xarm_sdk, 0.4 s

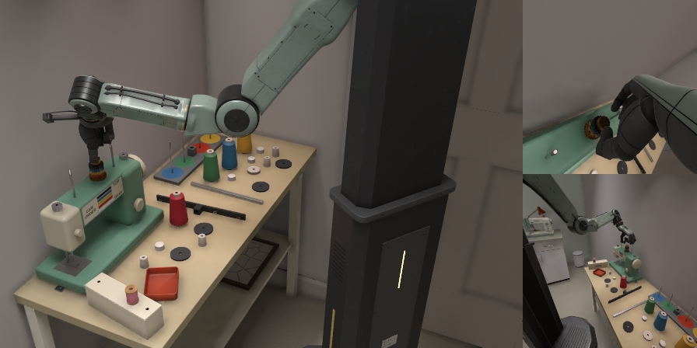R 486 482 295, 0 0 -100, 94 -33 0, 21, tips 23 29 129, 23 85 130, 8 52 90, -13 48 80. Base. Camera -918 764 1102, 74 -41 -54, -48 -88 0
arm.set_servo_cartesian([486.2, 481.9, 294.7, 179.8, 0.1, 70.4])
arm.set_gripper_position(154)
arm.move_thumb(22.7, 28.6, 128.9)
arm.move_index(22.5, 84.7, 130.3)
arm.move_middle(7.8, 52.3, 89.5)
arm.move_ring(-13.4, 48.5, 79.9)
base.move(0.0, 0.0, 0.0)

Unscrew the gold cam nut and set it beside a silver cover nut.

arm.set_servo_cartesian([484.8, 482.2, 283.6, 179.8, 0.1, 70.5])
arm.set_gripper_position(152)
arm.move_thumb(22.6, 28.5, 128.9)
arm.move_index(22.6, 84.8, 130.3)
arm.move_middle(8.6, 52.3, 89.7)
arm.move_ring(-13.3, 48.5, 79.8)
base.move(0.2, 0.0, 0.0)
